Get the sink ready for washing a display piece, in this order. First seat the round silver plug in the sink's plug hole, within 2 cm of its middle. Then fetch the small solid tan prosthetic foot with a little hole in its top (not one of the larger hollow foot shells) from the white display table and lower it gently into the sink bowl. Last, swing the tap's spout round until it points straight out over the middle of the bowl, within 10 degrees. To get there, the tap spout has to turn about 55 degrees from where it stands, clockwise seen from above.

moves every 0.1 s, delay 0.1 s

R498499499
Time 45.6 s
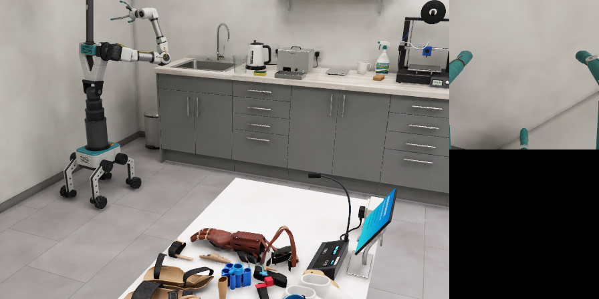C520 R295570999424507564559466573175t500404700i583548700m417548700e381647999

R498500501
R497505505497503498500
R497514513493506496500
R497526522487511494500e512485486
R502539531482517492500e517479479
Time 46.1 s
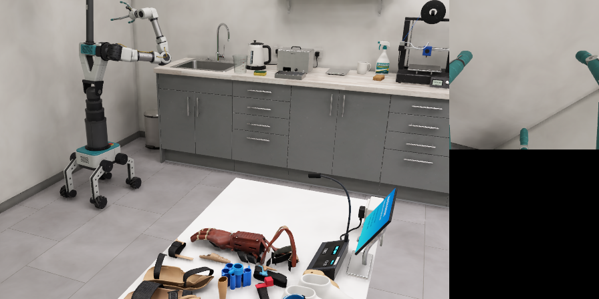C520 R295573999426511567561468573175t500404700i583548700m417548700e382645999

R511550538478524491500e521472472
R525560542476531491500e523468465
R542566542475537492500e523465460
R561569538476542493500e523465454
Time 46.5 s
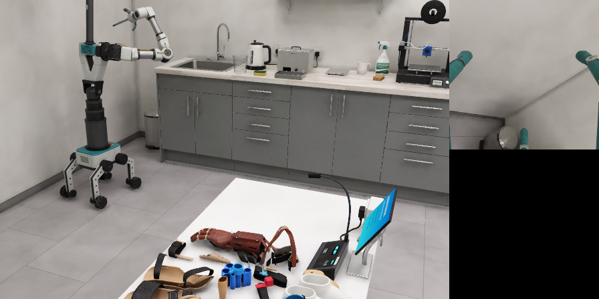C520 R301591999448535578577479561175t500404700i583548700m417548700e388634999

R578568530479546495500e521465449
R590564520483548496500e519468446
R596557509487547497500e515472447
R596548499490545498500e512476450
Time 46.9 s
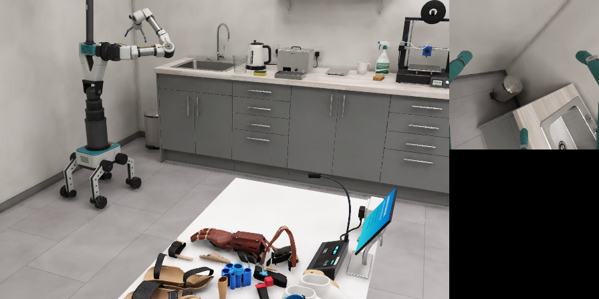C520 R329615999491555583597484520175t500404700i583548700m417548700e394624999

R589539491493540499500e509483455
R577531486496535500500e506485460
R560522486498527500500e505491467
R540514489499519499500e503495479
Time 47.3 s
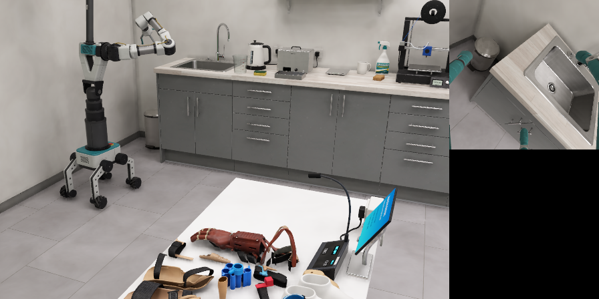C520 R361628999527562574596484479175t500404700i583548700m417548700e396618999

R522507493e501498488
R508502497500505499500
hold
hold
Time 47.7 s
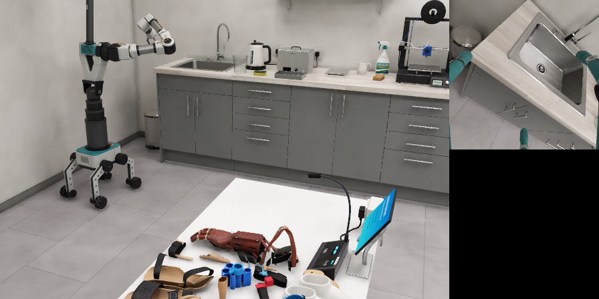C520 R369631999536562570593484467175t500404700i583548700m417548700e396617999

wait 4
R497498499
R496498499
hold
R497498500
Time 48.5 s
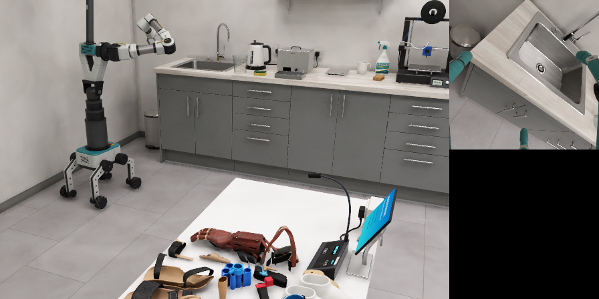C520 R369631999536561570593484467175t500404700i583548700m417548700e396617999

hold
hold
hold
B504498501
B512493502
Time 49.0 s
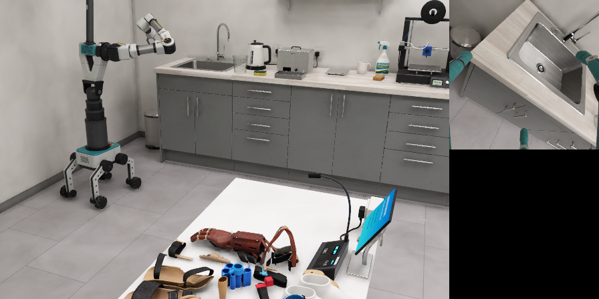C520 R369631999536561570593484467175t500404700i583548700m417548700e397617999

B520488504
B528484506
B536480507
R500499499 B543476508
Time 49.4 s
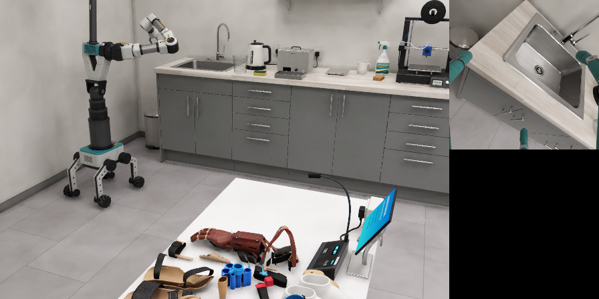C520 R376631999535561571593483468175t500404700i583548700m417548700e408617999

B548473510
B553471511
B556469512
B559468512
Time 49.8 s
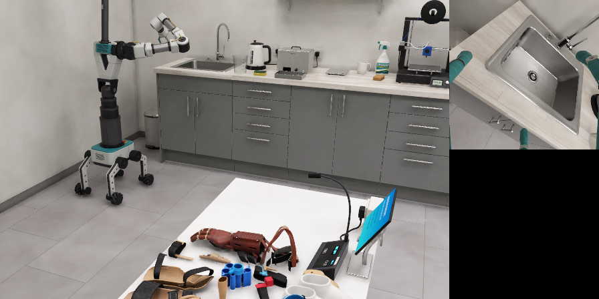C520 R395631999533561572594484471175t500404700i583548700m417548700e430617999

B560467512
B561467512
B559468512
B557469512
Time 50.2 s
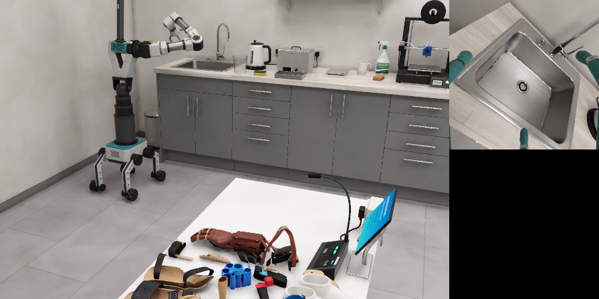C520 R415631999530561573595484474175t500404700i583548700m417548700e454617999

B553471511
B549473510
B543476509
B537479508
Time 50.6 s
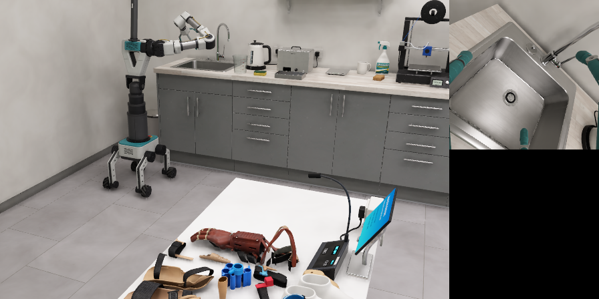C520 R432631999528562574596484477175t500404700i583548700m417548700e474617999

B530484506
B522488504
B513493503
hold
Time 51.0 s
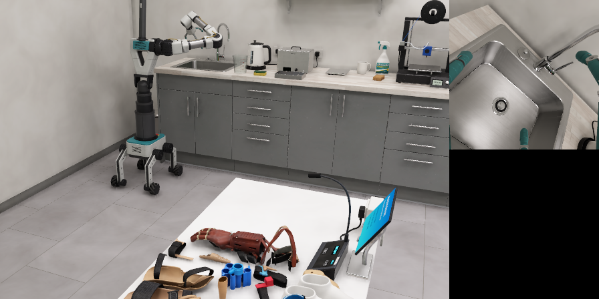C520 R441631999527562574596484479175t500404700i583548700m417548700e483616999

hold
hold
hold
hold
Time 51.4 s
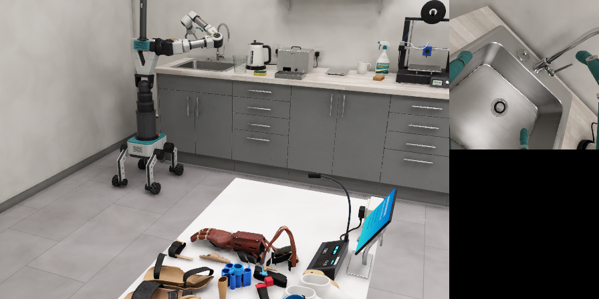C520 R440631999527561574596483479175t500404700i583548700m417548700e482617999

hold
hold
hold
hold
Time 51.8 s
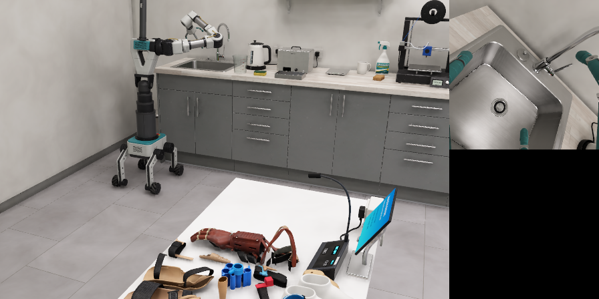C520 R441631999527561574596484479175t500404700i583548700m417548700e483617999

R501503506499499500500t500503500i498499500m502499500
R503507515497498499500t500508500i493496500m507496500
R507513526495497499500t500512500i490494500m510494500
R509517534493497498500t500511500i490494500m510494500
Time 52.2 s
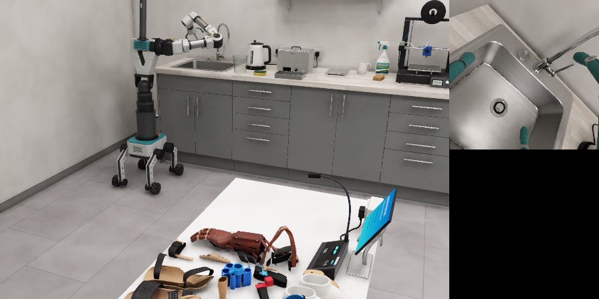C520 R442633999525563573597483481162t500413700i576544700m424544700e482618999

R513522542491496498500t500511500i491495500m510495500
R514525548490495498500t500511500i490495500m510495500
R516528553490494498500t500511500i491495500m509495500
R516528554490494498500t500511500i491494500m509494500
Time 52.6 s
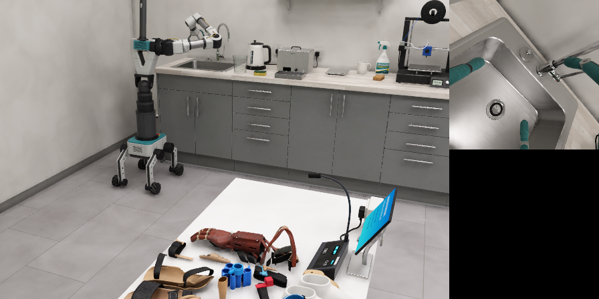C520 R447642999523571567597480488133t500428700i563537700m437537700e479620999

R516528554490494498500t500511500i491494500m509494500
R516529554489495498500t500511500i490494500m510494500
R516529555490495498500t500511500i490495500m510495500
R516529554490495497500t500511500i490495500m510494500
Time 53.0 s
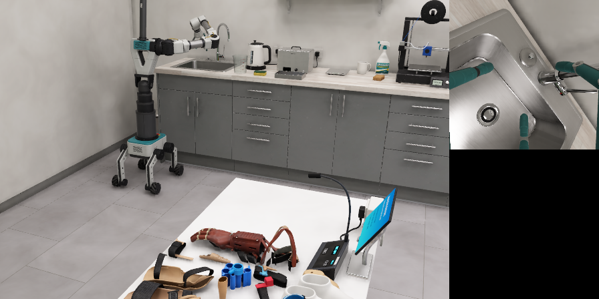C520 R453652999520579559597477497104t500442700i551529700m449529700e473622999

R515527550491495498500t500512500i490494500m510494500
R513524546491495498500t500512500i490494500m510494500
R511521539492496498500t500512500i490494500m510494500
R509517534494496498500t500512500i490494500m510494500
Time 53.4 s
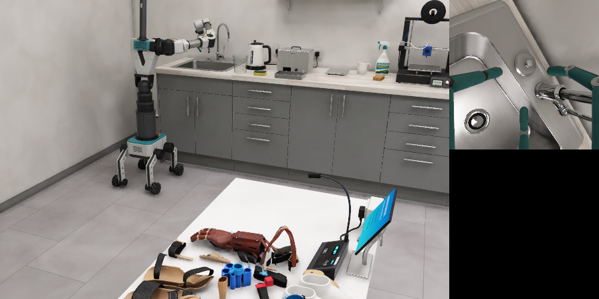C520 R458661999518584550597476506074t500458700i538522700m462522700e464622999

R507513527496497498500t500512500i489494500m511494500
R506509520497498499500t500513500i489494500m511494500
R503506512498499499500t500513500i489494500m511494500
Rt500506500i490494500m510494500
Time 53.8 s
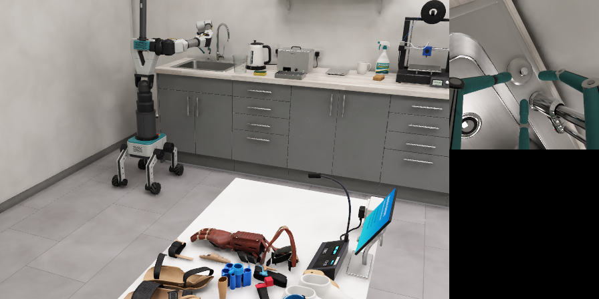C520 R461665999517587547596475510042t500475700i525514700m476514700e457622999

Rt500504500i495497500m505497500
Rt500503499i498499499m502499499
Rt500502500i499499500m501499500
hold
Ri499499500
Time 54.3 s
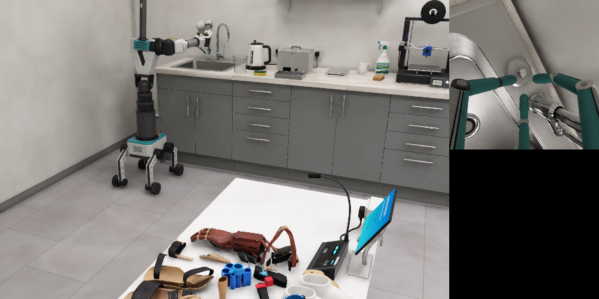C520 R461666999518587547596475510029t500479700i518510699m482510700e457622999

R499498499
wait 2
R500505502
R501513505
R502522509
R503527512
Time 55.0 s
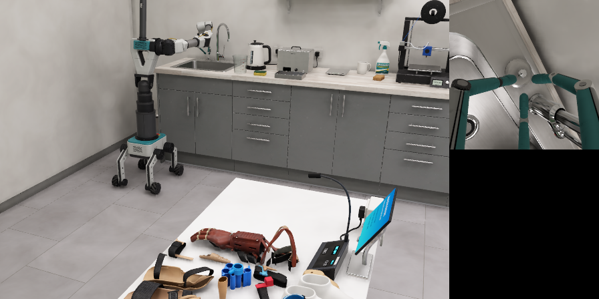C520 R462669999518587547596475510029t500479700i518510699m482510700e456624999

R503526513
R503525512
R502521510
R503517508
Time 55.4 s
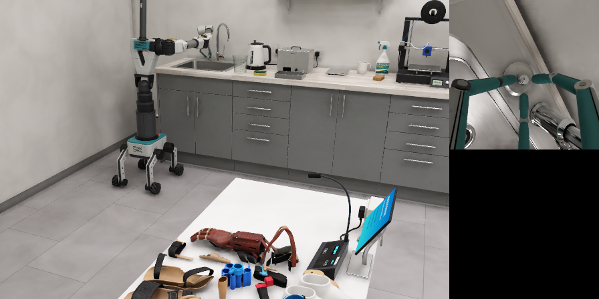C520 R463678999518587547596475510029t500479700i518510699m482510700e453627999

R501512506
R500509505
hold
hold
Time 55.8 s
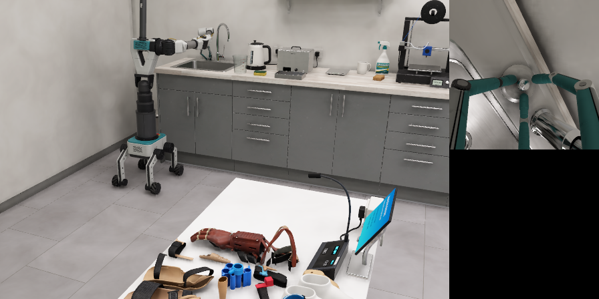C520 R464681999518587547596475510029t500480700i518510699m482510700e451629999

Rt500499500
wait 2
Rt500505500i496498500m504498500
hold
Ri496498500m504497500
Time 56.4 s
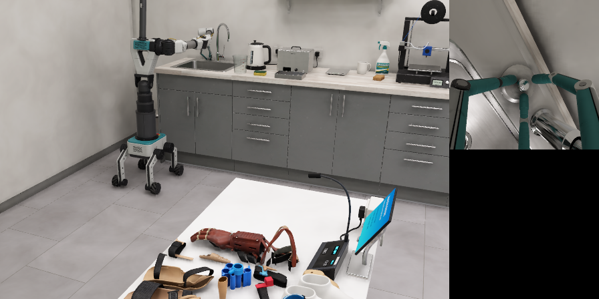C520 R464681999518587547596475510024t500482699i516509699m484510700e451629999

Rt500505500i496498500m504497500
Rt500499500i496498500m504497500
Rt500499500i500500499m501500500
Rt500505498i494496497m506496497
Rt500512497i488493495m512494495
